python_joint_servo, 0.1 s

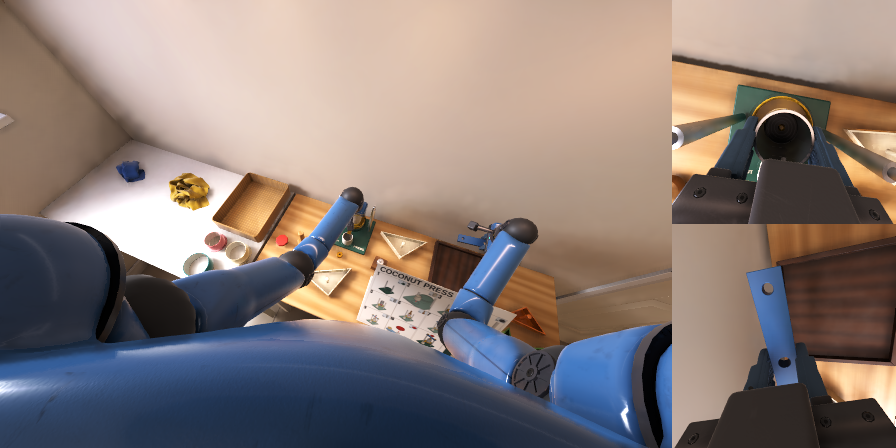R joints 30 13 94 0 -86 70, 521 -474 220, 31 -18 -94, -93 14 -33, 28. L joints -22 27 59 -5 -63 11, 639 8 143, 38 -8 -92, -22 -98 -1, 59. Torso joints 833. Base. Camera 97 10 962, 49 8 -87, 15 -99 0
right.servo_j([0.530, 0.225, 1.643, 0.000, -1.505, 1.217])
right.gripper.move(0.028)
left.servo_j([-0.381, 0.467, 1.030, -0.079, -1.101, 0.184])
left.gripper.move(0.059)
torso.move(0.833)
base.move(0.000, 0.000, 0.000)

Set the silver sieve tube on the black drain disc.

right.servo_j([0.530, 0.223, 1.647, 0.000, -1.507, 1.217])
right.gripper.move(0.020)
left.servo_j([-0.382, 0.465, 1.022, -0.080, -1.089, 0.186])
left.gripper.move(0.053)
